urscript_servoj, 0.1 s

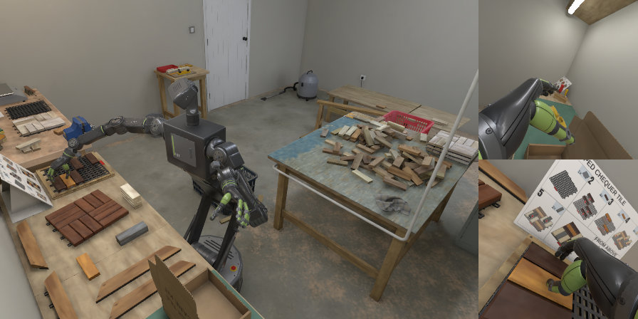R joints 33 79 -56 44 142 -32 -58, 424 -723 62, 17 -2 -98, 97 -19 17, 53, tips 16 14 124, 23 82 125, 6 82 126, -10 40 66, -21 39 59. L joints 9 42 33 143 0 -91 89, 388 504 413, 92 20 -34, 8 -94 -34, 96, tips 15 12 123, 21 -106 124, 4 -106 125, -13 -107 122, -28 -104 102. Torso joints 461. Base. Camera 971 977 1126, -68 -50 -54, -59 80 1
servoj([0.5802, 1.3747, -0.9783, 0.7681, 2.4821, -0.5623, -1.0108]) # right
rq_move(115) # right
set_thumb([0.016, 0.014, 0.124]) # right
set_index([0.023, 0.082, 0.125]) # right
set_middle([0.006, 0.082, 0.126]) # right
set_ring([-0.010, 0.040, 0.066]) # right
set_little([-0.021, 0.039, 0.059]) # right
servoj([0.1492, 0.7319, 0.5746, 2.5015, 0.0040, -1.5871, 1.5615]) # left
rq_move(0) # left
set_thumb([0.015, 0.012, 0.123]) # left
set_index([0.021, -0.106, 0.124]) # left
set_middle([0.004, -0.106, 0.125]) # left
set_ring([-0.013, -0.107, 0.122]) # left
set_little([-0.028, -0.104, 0.102]) # left
set_torso([0.461])
set_base([0.000, 0.000, 0.0000])

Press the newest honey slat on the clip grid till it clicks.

servoj([0.5546, 1.3367, -0.9586, 0.7321, 2.5232, -0.5574, -1.0788]) # right
rq_move(99) # right
set_thumb([0.013, 0.009, 0.125]) # right
set_middle([0.006, 0.083, 0.126]) # right
set_little([-0.021, 0.038, 0.059]) # right
servoj([0.1596, 0.7385, 0.5592, 2.5039, -0.0023, -1.5988, 1.5655]) # left
